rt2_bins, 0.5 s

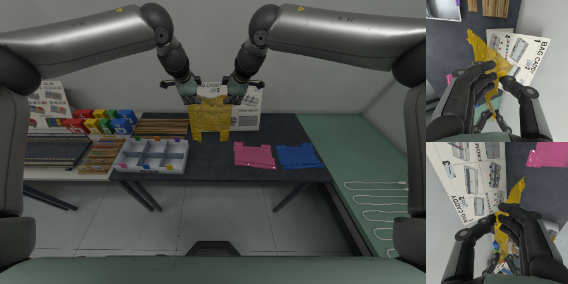R 682 -74 1091, 50 13 -86, -87 0 -50, 0, tips 0 -10 145, 23 11 146, 0 7 146, -23 10 147. L 682 80 1091, 50 -14 -86, 86 0 50, 0, tips 0 10 145, 23 -11 147, 0 -7 146, -23 -10 147. Base. Head 0 49. Camera 134 0 1430, 66 0 -76, 0 -100 0

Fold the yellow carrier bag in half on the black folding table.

0 128 128 128 128 128 128 255 128 128 128 128 128 128 128 128 128 128 128 128 128 128 128 128 128 128 255 128 128 128 128 128 128 128 128 128 128 128 128 128 128 128 128 128
